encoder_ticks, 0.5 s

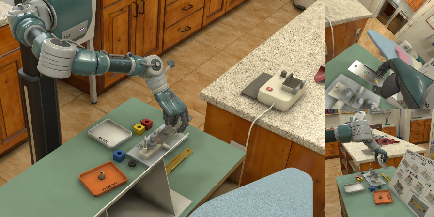R joints 100 28 -114 100 56 -62 86, 600 -19 990, 0 1 -100, 100 0 0, 35, tips 15 22 124, 23 72 125, 6 72 125, -10 42 56, -22 41 51. Torso joints 747. Base. Camera 1312 -1154 2045, -45 67 -59, 81 59 5
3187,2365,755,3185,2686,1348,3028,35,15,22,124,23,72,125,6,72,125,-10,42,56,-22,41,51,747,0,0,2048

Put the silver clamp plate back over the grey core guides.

3191,2386,749,3315,2643,1284,3131,20,16,41,119,23,62,123,6,62,122,-10,42,56,-21,41,52,748,0,0,2048
